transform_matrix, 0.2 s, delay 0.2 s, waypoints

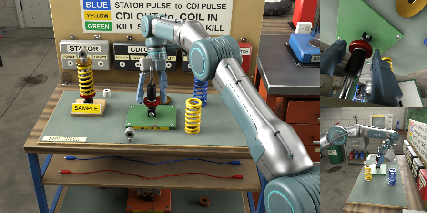R 663 142 88, -42 1 -91, 0 -100 -1, 66. Base. Camera -477 437 777, 83 -21 -52, -25 -97 0
matrix: 0.908 -0.003 -0.418 0.663 0.000 -1.000 0.008 0.142 -0.418 -0.008 -0.908 0.088; gripper: 0.066
base: 0.000 0.000 0.000

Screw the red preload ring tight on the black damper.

matrix: 0.909 0.003 -0.418 0.664 0.004 -1.000 0.003 0.146 -0.418 -0.005 -0.909 0.088; gripper: 0.015
base: 0.001 0.001 0.000
